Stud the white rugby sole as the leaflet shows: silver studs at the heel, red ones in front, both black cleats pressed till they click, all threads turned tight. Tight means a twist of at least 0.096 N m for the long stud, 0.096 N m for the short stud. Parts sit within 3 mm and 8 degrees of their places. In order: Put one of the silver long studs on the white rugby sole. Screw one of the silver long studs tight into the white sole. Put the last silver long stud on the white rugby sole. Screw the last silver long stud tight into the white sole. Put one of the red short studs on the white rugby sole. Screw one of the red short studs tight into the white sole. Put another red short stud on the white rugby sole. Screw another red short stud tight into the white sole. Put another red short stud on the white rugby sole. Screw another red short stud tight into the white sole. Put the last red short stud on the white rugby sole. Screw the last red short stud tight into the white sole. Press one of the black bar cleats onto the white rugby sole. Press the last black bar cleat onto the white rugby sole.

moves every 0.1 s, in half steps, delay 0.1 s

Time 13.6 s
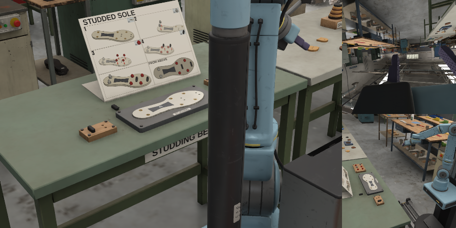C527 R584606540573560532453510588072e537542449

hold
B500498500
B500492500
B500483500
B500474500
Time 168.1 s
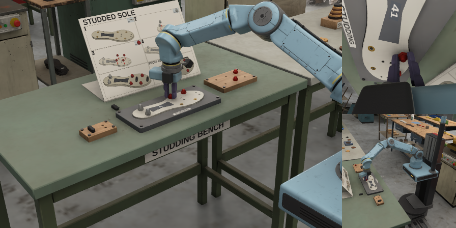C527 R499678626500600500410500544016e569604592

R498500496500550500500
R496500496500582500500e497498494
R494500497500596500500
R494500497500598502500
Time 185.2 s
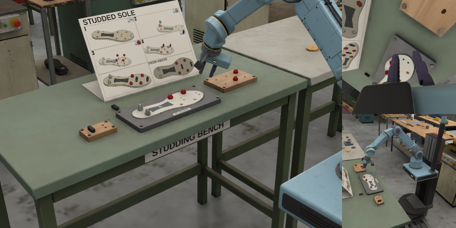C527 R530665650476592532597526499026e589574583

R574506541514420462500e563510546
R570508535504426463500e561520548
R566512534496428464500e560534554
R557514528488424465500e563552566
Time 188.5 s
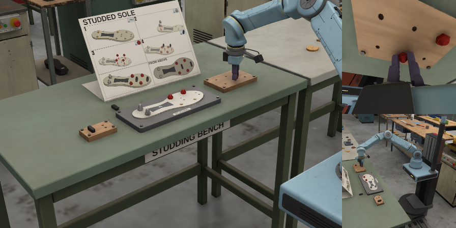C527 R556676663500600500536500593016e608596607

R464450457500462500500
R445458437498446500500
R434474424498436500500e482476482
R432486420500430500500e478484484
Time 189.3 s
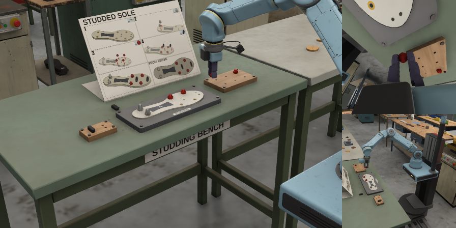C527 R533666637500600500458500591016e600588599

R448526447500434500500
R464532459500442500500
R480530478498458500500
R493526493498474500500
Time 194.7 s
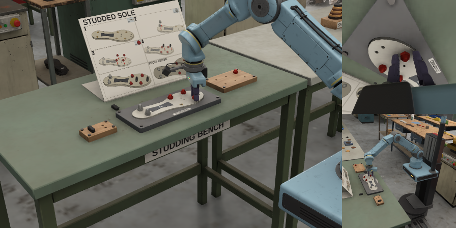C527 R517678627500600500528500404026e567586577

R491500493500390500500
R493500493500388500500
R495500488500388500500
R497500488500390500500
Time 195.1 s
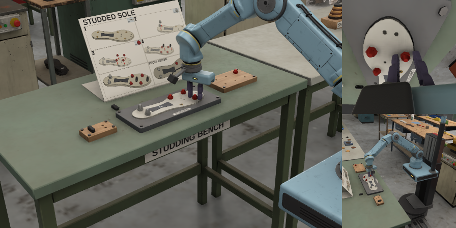C527 R515678625500600500594500466026e573587583

R501500488500388500500
R503500490500390500500e524502522
R505500489500388500500e526504523
R507500491500388500500e524502520
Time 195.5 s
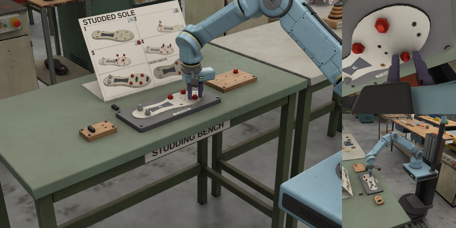C527 R515678623500600500587500549026e578587587

R509500491500390500500e524502518
R511500493500390500500e524504520
R512500497500392500500e524506520
R510500499500394500500e522506520
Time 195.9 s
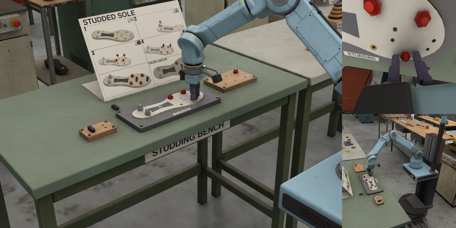C527 R517678621500600500531500595026e582588590

R510500501500394500500e522508520
R511500505500396500500e522508518
R511502507500398500500e522510518
R507502507500408500500e522516524
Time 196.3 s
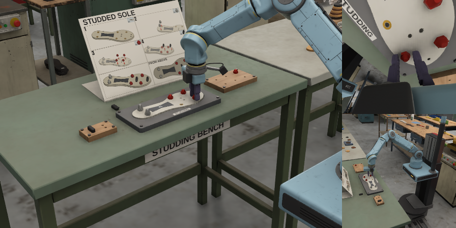C527 R519678622500600500453500588026e586589595

R501500508500430500500e516518521
R497500508500454500474
R496500502500480500500
hold
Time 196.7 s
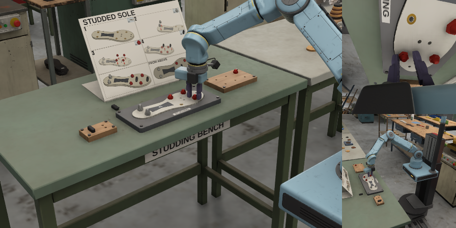C527 R520678623500600500414500550023e589593599

hold
hold
R500498500
R500498500500514500500
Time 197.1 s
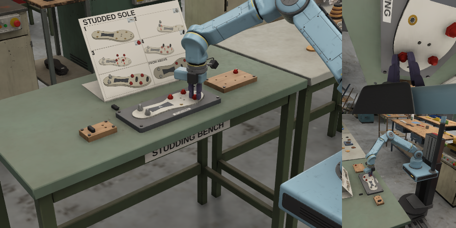C527 R520678623500600500413500549016e589593599

R498500498500550500500
R495500494500582500500
R493498495500598500500e477478472
R494498497500602500500
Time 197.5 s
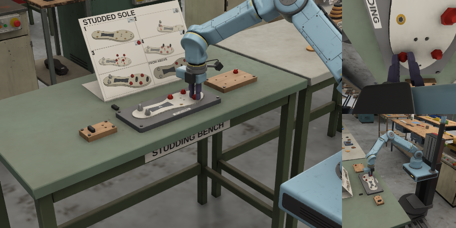C527 R519678623500600500435500576016e588591597

R492498499502604500500
R492500499502606502500
R492500501500606502500
R492500503500608500500
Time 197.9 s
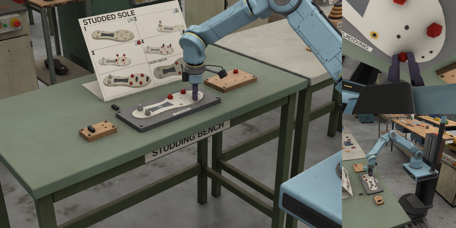C527 R518678622500600500508500600016e582588591

R492498503500610500500
R492498505502612500500
R495500507500610500500e480498482
R497500506500608500500
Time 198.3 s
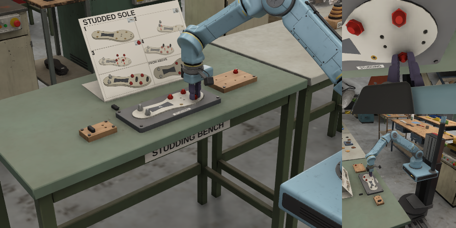C527 R516678623500600500586500552016e576586585

R499500508500612500500
R501498508500614500500
R503498508500616500500
R503500508500616500500e482498482
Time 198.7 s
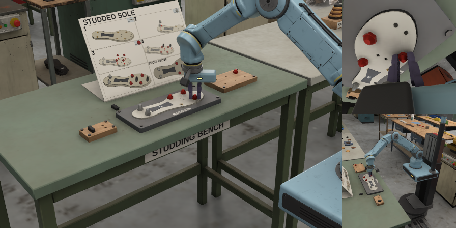C527 R516678625500600500595500469016e571586580

R505500506500616500500e484498481
R507500505500616500500
R506498503500606500500
R506498501500590500500
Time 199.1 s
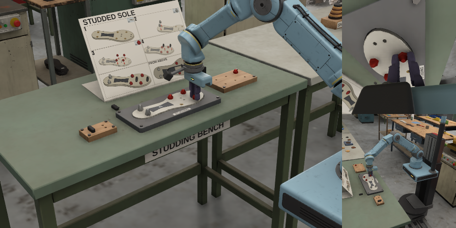C527 R517678626500600500546500411016e568586577

R504500500500560500500
R502500500500526500500
hold
hold
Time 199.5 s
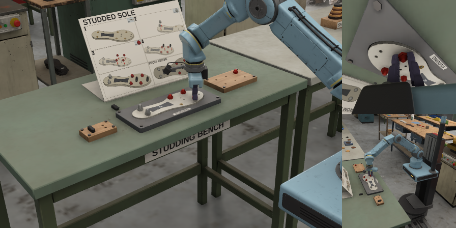C527 R518678626500600500501500400016e565586574

R500498500500498500510
hold
hold
hold
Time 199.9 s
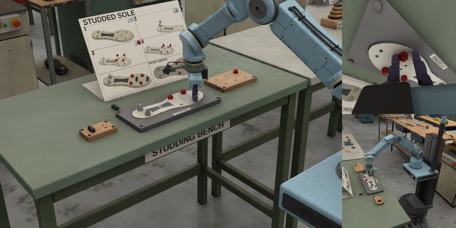C527 R518678626500600500502500400026e565585574

R500502500500496500500
R498502504500480500500
R495500507500456500500
R492500505500424500500
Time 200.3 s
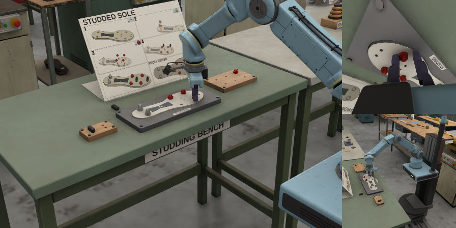C527 R517678627500600500513500401026e566586575

R490500497500400500500
R491500493500390500500e523502526
R491500491500390500500
R495500490500390500500
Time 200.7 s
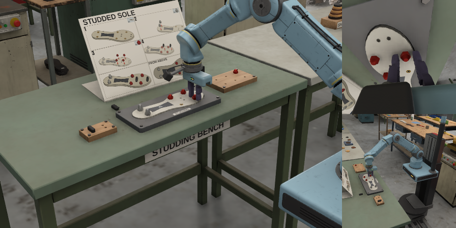C527 R516678626500600500571500429026e569587579

R495500488500388500500
R499498488500388500500
R501500490500390500500
R503500490500390500500
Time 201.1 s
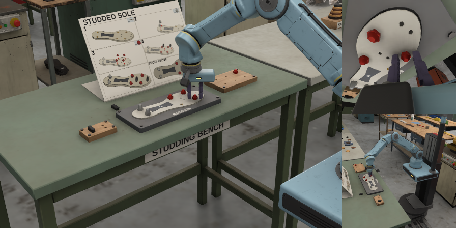C527 R515678624500600500600500507026e573587583

R507500489500390500500e526502521
R509500491500388500500e528502523
R509500493500388500500e526504521
R510500495500392500500e524504520
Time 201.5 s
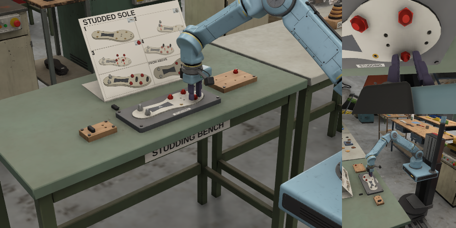C527 R516678622500600500561500579026e579587588

R512500497500394500500e524504520
R512500501500394500500e524506522
R510502503500394500500e524510522
R511502505500396500500e522510520
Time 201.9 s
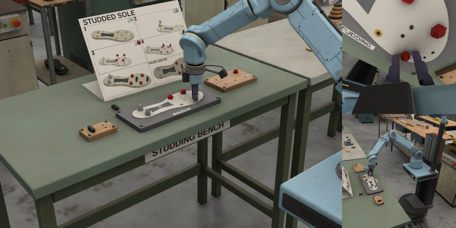C527 R518678621500600500483500598026e584588592

R509500505500398500500e520510518
R505500508500418500500e514510515
R499500508500440500474e507512511
R497500506500464500500
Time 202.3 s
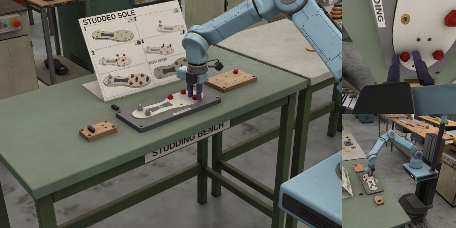C527 R520678622500600500421500562026e588590596

hold
hold
hold
R500500500
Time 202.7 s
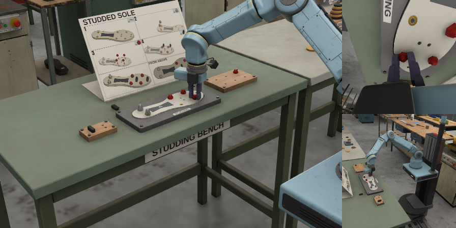C527 R520678623500600500412500548016e588592597

hold
R498500498500528500500
R498500496500566500500
R496500496500588500500
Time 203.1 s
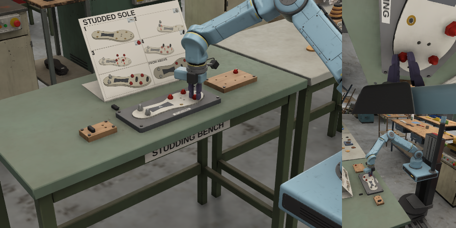C527 R520678623500600500417500556016e588591597

R494500497500598500500
R494500497500602500500
R494500499500602500500e484492485
R492500499500604500500
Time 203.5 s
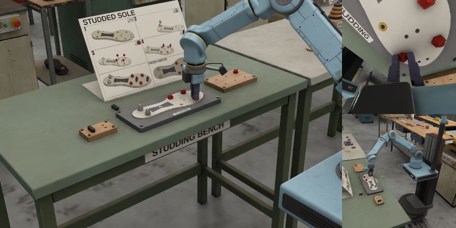C527 R518678622500600500475500597016e584589592

R492500501500608500500
R492500503500608500500
R492500505500610500500
R494500505500610500500e480496482
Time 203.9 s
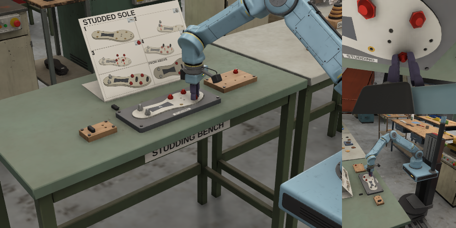C527 R517678623500600500553500585016e579587588

R497500506502610500500
R497500506502610500500
R499500508500612500500
R499500508500614500500
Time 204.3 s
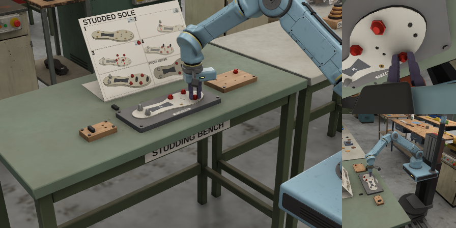C527 R516678624500600500599500516016e574586584

R501500508500614500500e482498482
R503500506500614500500e484498483
R505500506500616502500
R506500503500614502500
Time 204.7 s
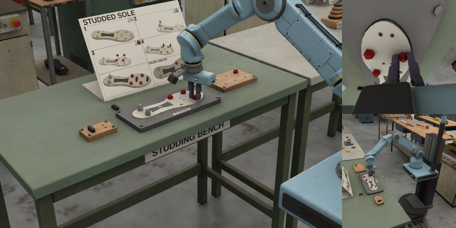C527 R517678626500600500568500426016e569586578

R506500501500600500500
R504500502500582500500
R502500500500548500500
R500500500502518500500
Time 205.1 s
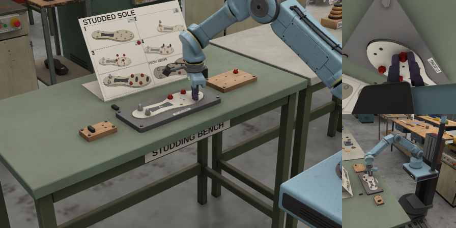C527 R518678626500600500505500400016e565585574

hold
hold
R500500500500498500510
hold
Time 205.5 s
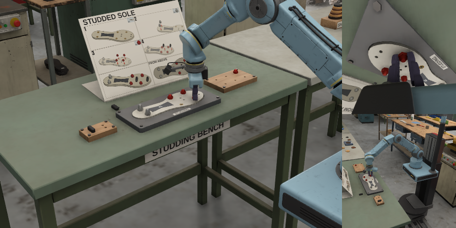C527 R518678626500600500501500400016e565585574

hold
hold
hold
hold
R500500500500498500500
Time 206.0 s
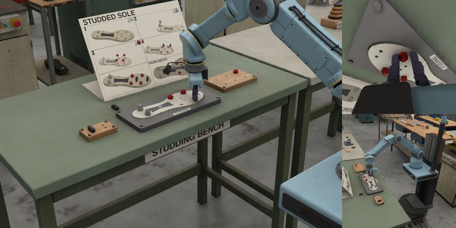C527 R518678626500600500502500400026e565585574

R498500504500484500500
R495500507500462500500
R492500505500430500500
R490500497500404500500
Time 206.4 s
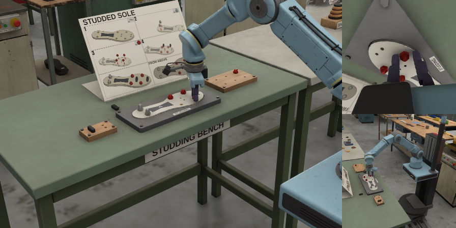C527 R517678627500600500523500403026e566586576

R491500495500392500500e523504526
R491500493500388500500e523504526
R493500491500388500500e520502522
R495500488500390500500e518502518
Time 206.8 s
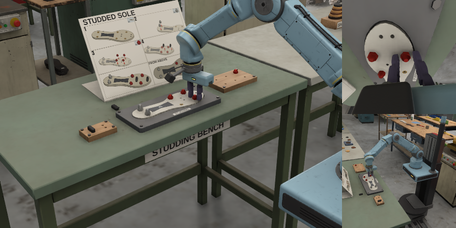C527 R515678626500600500582500442026e570587581

R499500488500390500500e520502518
R501500488500388500500e522500518
R503500488500388500500e522500518
R505500489500388500500e522502520
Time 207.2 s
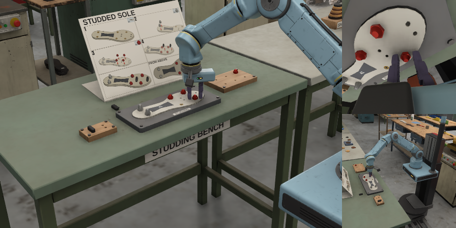C527 R515678623499600500594501533026e576587586

R507500491502388500500e524502520
R509500493502390500500
R512500495500392498500
R512500497500392498500
